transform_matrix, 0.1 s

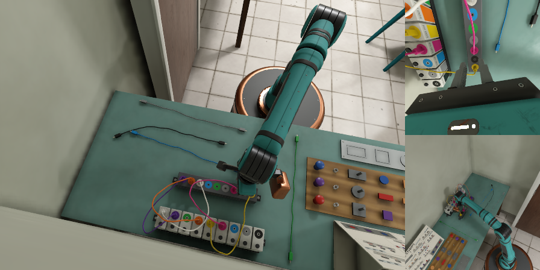R 795 84 161, 4 -5 -100, -83 -55 -1, 28. Camera 1043 87 1002, -35 -23 -91, -59 81 2
matrix: 0.551 -0.834 0.038 0.795 -0.832 -0.552 -0.046 0.084 0.059 -0.006 -0.998 0.161; gripper: 0.028

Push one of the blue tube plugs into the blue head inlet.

matrix: 0.355 -0.930 -0.098 0.737 -0.898 -0.369 0.241 0.053 -0.260 0.002 -0.965 0.105
